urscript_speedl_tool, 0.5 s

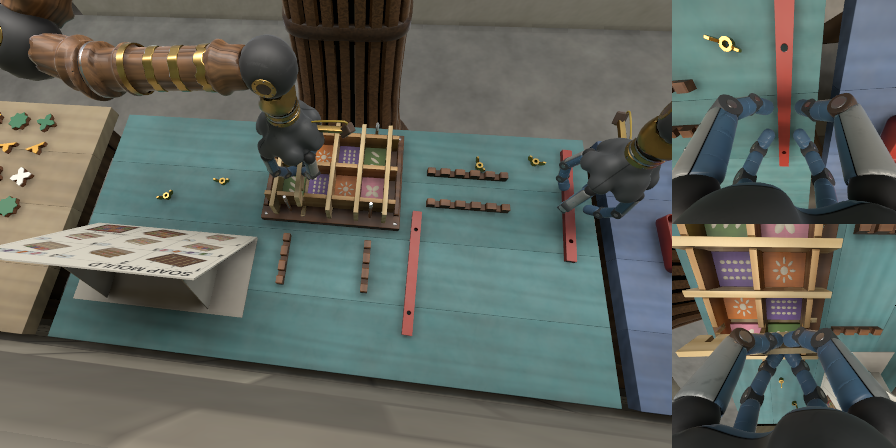R -120 653 367, -1 100 0, -78 -1 -63, 11, tips 0 -15 178, 14 -3 177, -2 15 177, -16 2 177. L 509 738 315, 0 100 0, 82 0 57, 49, tips 0 35 179, 34 0 179, 0 -34 179, -35 0 179. Base. Camera 1604, -6 94 33, 100 6 0

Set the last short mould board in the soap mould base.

speedl(in_tool([0.000, -0.001, 0.025, 0.06, -0.03, 0.14]), a=5) # right
rq_move(255) # right
set_thumb([0.000, 0.000, 0.000]) # right
set_index([0.000, 0.000, 0.000]) # right
set_middle([0.000, 0.000, 0.000]) # right
set_ring([0.000, 0.000, 0.000]) # right
speedl(in_tool([0.000, 0.000, 0.000, 0.00, 0.00, 0.00]), a=5) # left
rq_move(190) # left
set_thumb([0.000, 0.000, 0.000]) # left
set_index([0.000, 0.000, 0.000]) # left
set_middle([0.000, 0.000, 0.000]) # left
set_ring([0.000, 0.000, 0.000]) # left
set_base([0.000, 0.000, 0.000])
